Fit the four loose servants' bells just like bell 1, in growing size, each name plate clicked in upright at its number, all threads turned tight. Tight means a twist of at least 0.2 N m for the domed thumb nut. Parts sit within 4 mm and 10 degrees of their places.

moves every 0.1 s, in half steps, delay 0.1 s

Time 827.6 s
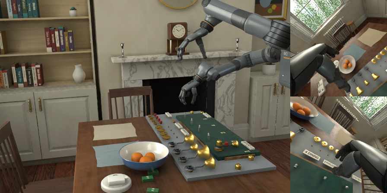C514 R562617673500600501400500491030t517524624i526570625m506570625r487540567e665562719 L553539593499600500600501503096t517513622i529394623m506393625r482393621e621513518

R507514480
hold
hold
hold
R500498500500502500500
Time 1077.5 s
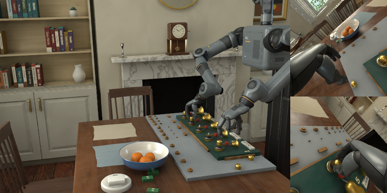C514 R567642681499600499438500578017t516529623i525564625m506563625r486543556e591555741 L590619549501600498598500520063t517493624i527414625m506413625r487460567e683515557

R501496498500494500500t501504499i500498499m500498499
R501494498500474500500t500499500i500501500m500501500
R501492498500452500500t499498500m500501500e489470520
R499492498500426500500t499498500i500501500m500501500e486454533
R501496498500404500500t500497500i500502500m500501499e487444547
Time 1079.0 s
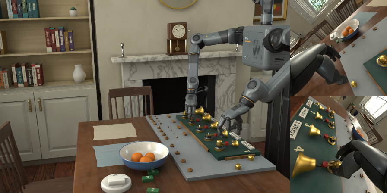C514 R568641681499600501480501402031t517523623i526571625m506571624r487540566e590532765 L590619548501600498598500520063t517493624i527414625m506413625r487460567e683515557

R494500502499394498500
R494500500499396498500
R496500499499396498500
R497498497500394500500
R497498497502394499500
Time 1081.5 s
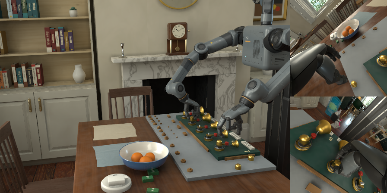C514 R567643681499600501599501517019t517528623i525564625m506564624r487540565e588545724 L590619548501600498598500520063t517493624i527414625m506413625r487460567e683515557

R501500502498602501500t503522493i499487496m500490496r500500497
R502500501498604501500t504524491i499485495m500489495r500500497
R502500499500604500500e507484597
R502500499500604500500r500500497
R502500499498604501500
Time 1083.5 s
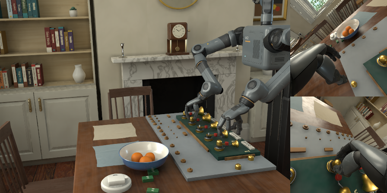C514 R567643681500600499419500558017t517529623i525563625m506563624r486543556e589549746 L590619548501600498598500520063t517493624i527414625m506413625r487460567e683515557

R501500496502542499500
R501498498500514500500
hold
hold
hold
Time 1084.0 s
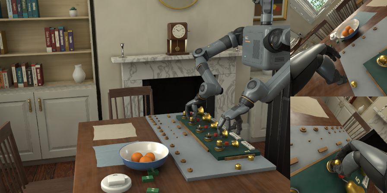C514 R567643681500600500438500578017t517529623i525563625m506563624r486543556e591555741 L590619549501600498598500520063t517493624i527414625m506413625r487460567e683515557

hold
R499498496
Rt504524491i499485495m500489495
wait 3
R499496498500498500500t504519494i499488497m500491497
R499496498500492500500t501507498i500495499m500497499
R499494498500474500500t500499500i500500499m500501500e492480508
R499492498500454500500i500501500
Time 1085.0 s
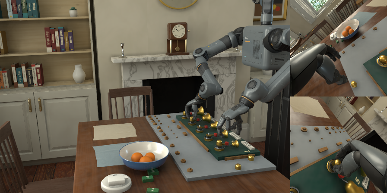C514 R567643681500600500435500576018t517529623i525564625m506564625r486543556e591554741 L590619549501600498598500520063t517493624i527414625m506413625r487460567e683515557

R499492498498426501500t500498500i500501500m500501500e487456537
R502496499498404501500t500498500i500502500m500501499e488446549
R502498499500396500500t500495500i501505500m500504499r500500501
R502500501499396498500m500506499r500499505e497444552
R503500503499394498500t500497500m500504500
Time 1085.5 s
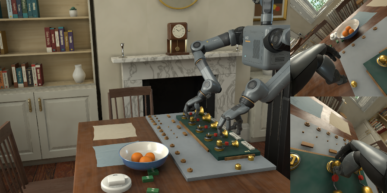C514 R567641680500600500401500514025t517526623i525567625m506567624r486543556e588542751 L590619548501600498598500520063t517493624i527414625m506413625r487460567e683515556

R501500504500394500500i500501499r500499505e504450547
R501500504498394501500r500499505
R501500502498394499500r500499505
R499500504499394498500r500499504
R497502505499394498500
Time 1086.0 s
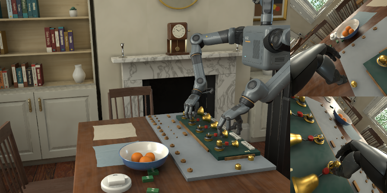C514 R568641680500600500436500424031t517523623i526570624m506571624r487541564e589531763 L590619548501600498598500520063t517493624i527414625m506413625r487460567e683515557

R495502505499396498500
R497502505499396498500
R497500503499394498500
R496500501500394500500
R495500497500396500500
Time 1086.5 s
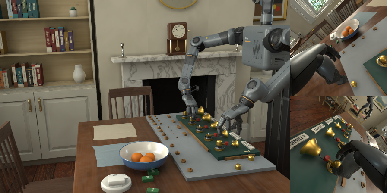C514 R568641682500600501531501405031t517523623i526571624m506571624r487540567e589537761 L590619549501600498598500520063t517493624i527414625m506413625r487460567e683515557

R495498497501396498500
R495498497501396498500
R497500497500394500500
R499502496500394500500
R497504495502398499500
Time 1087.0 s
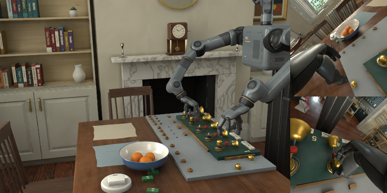C514 R567641682500600500597500475031t517523623i526571624m506571624r487540567e586542737 L590619548501600498598500520063t517493624i527414625m506413625r487460567e683515557

R498504494502408499500
R498504494501426502500
R499504496501456502500
hold
hold
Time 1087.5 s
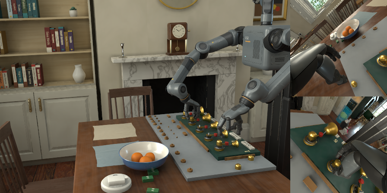C514 R566642681499600501588500547031t517523623i526571624m506571624r487540567e589543719 L590619548501600498598500520063t517493624i527414625m506413625r487460567e683515557

hold
hold
hold
hold
hold
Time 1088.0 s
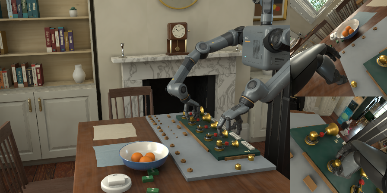C514 R566643681499600501588500548031t517523623i526571624m506571624r487540567e589544719 L590619548501600498598500520063t517493624i527414625m506413625r487460567e683515557

hold
R501502502t500504500i500496500m500496500
hold
R500500500m500496500
R500500500500502500500t500503500i500496500m500496500
R500500500500506500500t500503500i500496500m500496500
R500500500500512500500i500501500m500496500
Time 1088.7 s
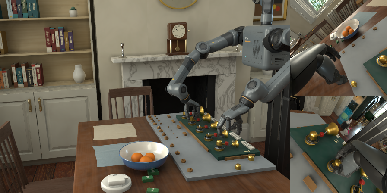C514 R566643681499600501588500547023t517527623i525567624m506567624r487540567e589544719 L590619548501600498598500520063t517493624i527414625m506413625r487460567e683515557

R500500500500530500500i500499500m500499500
R500500500500552500500t501512497i499494498m500495498r500500498
R501500502498574501500t502521493i499488497m500491496r500500497
R501500502498590501500
R502500501499598498500i499488497m500490496r500500497
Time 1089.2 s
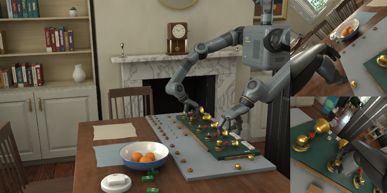C514 R566643681499600501599501510018t516530623i525565624m506564624r487540565e587545727 L590619548501600498598500520063t517493624i527414625m506413625r487460567e683515557

R502498501500598500500t503521493i499487496m500489496r500500497
R504498501498598501500t504523492i499486496
R504500499498598501500i499487496r500500497
R504500499498598501500
R504498499498598501500r500501497
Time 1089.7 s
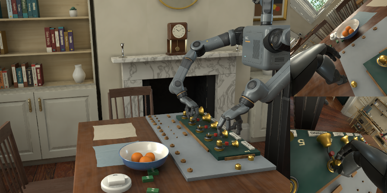C514 R567643681500600501567501426017t516529623i525564624m506563624r487540561e588543752 L590619548501600498598500520063t517493624i527414625m506413625r487460567e683515557

R504498499500598500500
R503500497500598500500
R503500497498598501500r500501498
R503498495498596501500
R503498495500586500500e481462468
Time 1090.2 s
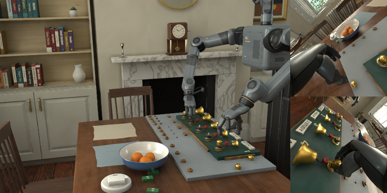C514 R567643681501600500480501402017t516529623i525564624m506563624r487542558e591536766 L590619549501600498598500520063t517493624i527414625m506413625r487460567e683515557

R503498495501570502500
R501498498502540501500
Rt507525491i499489496r500501500
hold
hold
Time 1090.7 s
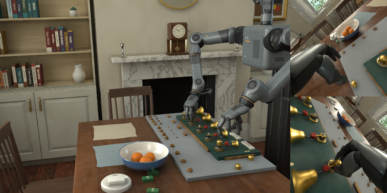C514 R567643681501600500434501425018t514529623i525563624m506564624r486542556e588530760 L590619548501600498598500520063t517493624i527414625m506413625r487460567e683515556

R501500498501502502500t508534485i499483494m500484492
R501500498501508502500t509536483i499482493m500483491
R501500498500514500500t509538482i498480492m500481491
R501500498500520500500i498480493
R501500498500534500500
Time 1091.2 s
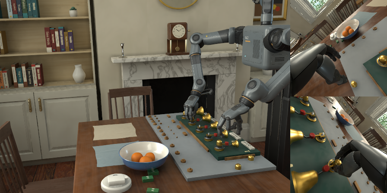C514 R567643681500600500430500429017t515530623i525563624m506563624r486543556e588531760 L590619549501600498598500520063t517493624i527414625m506413625r487460567e683515556

R499500498500546500500e501520496
R500500500500550500500
R500500500500552500500
R501500502502554499500e496518476
R501500502502554499500t512538482
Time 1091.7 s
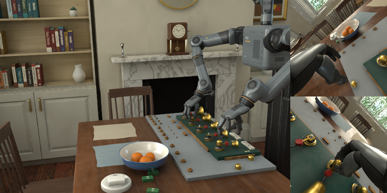C514 R567643681501600499408500461017t514530623i525563625m506563624r486543556e588536758 L590619548501600498598500520063t517493624i527414625m506413625r487460567e683515557

R501500502502554501500
R501500502501552502500e500526475
R501500502500552500500
R501500502500552500500
R502498501502548499500e502524475
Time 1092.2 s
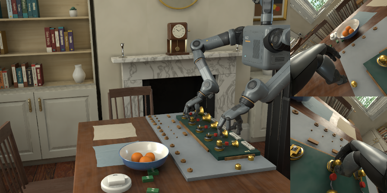C514 R567643680500600499400500509017t513530623i525563625m506564624r486543556e588542752 L590619548501600498598500520063t517493624i527414625m506413625r487460567e683515556

R502498499502540499500t515538482i498480492
R501500498500522500500
hold
Ri498478491m500484492
Rt516538481
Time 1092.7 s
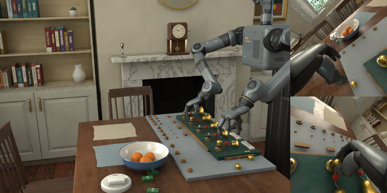C514 R567643681500600500407500536016t512530623i525564625m506561624r486543556e588546748 L590619548501600498598500520063t517493624i527414625m506413625r487460567e683515557

R501498498500504500500
R501500496500510500500
R501500496499516498500
R501500498499524498500t516539481
R501500498500530500500e501512481
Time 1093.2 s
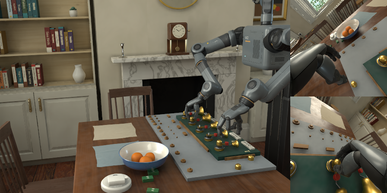C514 R567643681500600500410500543017t517530623i525564625m506562624r486543556e589547747 L590619549501600498598500520063t517493624i527414625m506413625r487460567e683515557

R501500498500522500500
hold
Rt512538482
hold
Rt509529489i498483494m500486494 Lt500497500i500502500m500503500
Rt503511497i499494498m500495498 Lt500492500i499508500m500509500
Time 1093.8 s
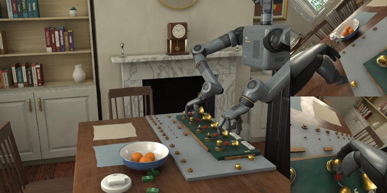C514 R567643681500600500415500553017t517530623i525564625m506563624r486543556e589549745 L590619549501600498598500520063t517493624i527414625m506413625r487460567e683515557

R502500499t500499500i500501500m500501500 Lt500488500i499511500m500512500
Ri500501500m500501500 Lt500489500i499511500m500511500
Rt501498500i500501500m500501500 Lt500495500i500502500m500503499r500500499
Rt501498500i500501500m500501500 Lt500501500i500502500m500502500r500501500
Rt501494500i500504500m500505500r500499502 Lt500498500i500502500m500502500r500501500
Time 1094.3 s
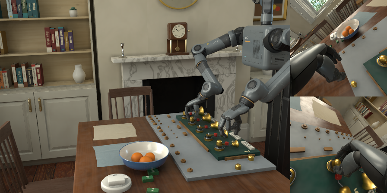C514 R567643681500600500415500553022t516528623i525567625m506566625r486543556e589549745 L590619548501600498598500520039t517481624i526426625m506426625r487460567e683515557

Ri501505499m500507499r500499505 Lt500494499i500506499m500505499r500500499
Rt500496500r500499505 Lt500498500i500502500m500501500r500499500
Rt500499500i500501499m500501500r500499505 Lt500499500
R498496501i500499500r500499505 L502504499r500500501
R498488501r500499504 L507522496
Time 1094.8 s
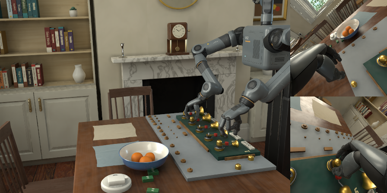C514 R567643681500600500416500554033t517522623i526572624m506572624r487542562e589549745 L590619548501600498598500520034t517479623i526428625m506428625r487459566e683515557

R501478502r500499503 L514544492
R499466504500496500500t500501500 L524568488
R495456514500490500500 L529584486
R488456542500484500500r500500501 L529588486
R480460573500476500500e506442579 L526582487
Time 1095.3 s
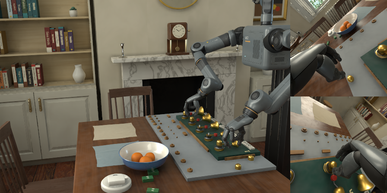C514 R567636682500600499414500551031t517523623i526571625m506571624r487540566e588545749 L595633546501600498598500520035t517479624i526428625m506427625r487460567e685526556

R476466589500472500500e516434591 L519564493
R477470593500474500500e529440594 L512544497
R477472593500474500500e538442589 L504524499500502500500
R474472591500474500500
R474474591499472498500 L500500500
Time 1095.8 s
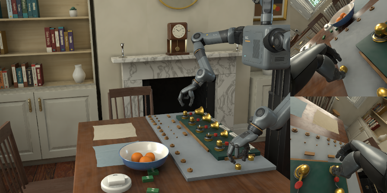C514 R561626705500600500404500528031t517523623i526571625m506571624r487540567e593528773 L599649544501600499598499519035t517479624i526428625m506427625r487460567e688541558

R475474593500472500500
R475476595500474500500
R477478593500474500500e569458556
R476482591500474500500e563460543
R477486585500474500500
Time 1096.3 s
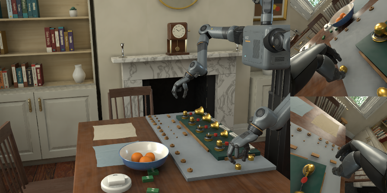C514 R554619730500600500400500503031t517523623i526571625m506571624r487540567e611516793 L599649544501600499598499519035t517479624i526428625m506427625r487460567e688541558

R482496565500474500500
R486504543500476500500
R493506522499484498500
hold
hold
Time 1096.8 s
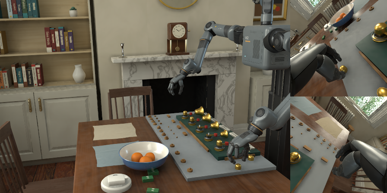C514 R550618746500600500402500480031t517523623i526571625m506571624r487540567e621512799 L599649544501600499598499519035t517479624i526428625m506427625r487460567e688541558

hold
L502510499500498500500
L502520499
L502524499
L499522498
